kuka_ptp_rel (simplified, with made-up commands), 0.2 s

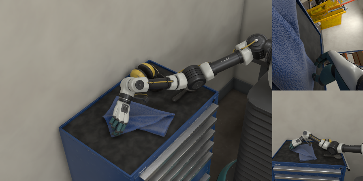R joints 62 34 45 53 -65 -87, 691 -517 18, 51 -29 -81, 64 76 13, 24, tips 14 27 124, 23 66 125, 6 66 125, -10 40 66, -22 39 59. Torso joints 327. Camera 1524 428 1345, -55 -52 -66, -65 75 -5

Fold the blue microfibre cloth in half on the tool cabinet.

PTP_REL {A1 0.05, A2 -0.05, A3 -0.22, A4 0.01, A5 0.10, A6 -0.14}
GRIP(18.6)
SET_thumb({thumb_x 0.8, thumb_y 6.0, thumb_z -1.0})
SET_index({index_x 0.0, index_y -2.2, index_z 0.0})
SET_middle({middle_x 0.0, middle_y -2.9, middle_z -1.0})
SET_ring({ring_x 0.2, ring_y 0.0, ring_z -1.5})
SET_little({little_x 0.7, little_y 0.0, little_z -2.1})
